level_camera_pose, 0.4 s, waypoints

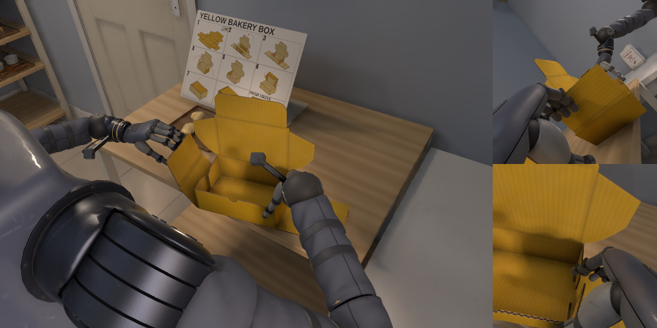R 41 657 615, -40 89 22, 51 1 86, 80, tips 16 -2 125, 21 90 128, 3 97 126, -12 95 121, -28 96 107. L -230 642 776, 74 64 -19, -59 76 27, 64, tips 15 -7 125, 21 -86 126, 4 -86 125, -12 -87 122, -28 -89 109. Base. Camera 1500, -3 66 75, 100 5 0
R510664404460589522551501586080t500500500i500500500m500500500r500500500l500500500 L443661444574564481441576527064t500500500i500500500m500500500r500500500l500500500 B500500500

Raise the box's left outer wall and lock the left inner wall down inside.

R510664404460589521551502586085t499498500i500504498m500498500r500496500l500498501 L441660442575564484441576525055t500496500i500505500m500505500r500505500l500503500
